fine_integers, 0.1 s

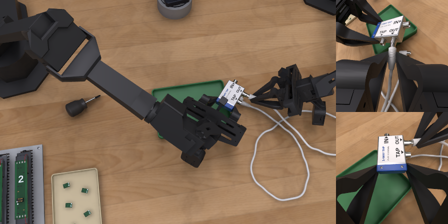R 359 17 55, -50 58 -65, 75 67 2, 44. L 365 97 58, -20 -78 -59, -75 50 -42, 12. Camera 647 -209 863, -36 11 -93, 28 96 0
35938,1702,5525,-9362,-21186,-4646,4411,36513,9713,5771,9119,-22218,9850,1163

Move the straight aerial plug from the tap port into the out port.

35758,1815,5511,-9304,-21201,-4637,3987,36365,9773,5823,8735,-22478,9715,717
